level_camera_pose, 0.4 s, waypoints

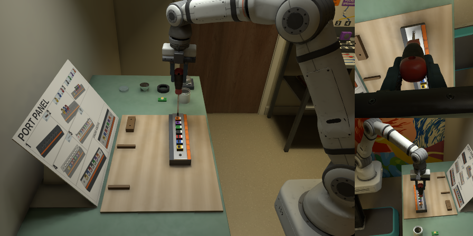R 18 459 843, 1 100 0, 100 -1 -7, 31. Base. Camera 674, 2 60 80, 100 -3 0
R505615461501600500600499493031 B500500500

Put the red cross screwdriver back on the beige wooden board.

R504612461501600500600499494026
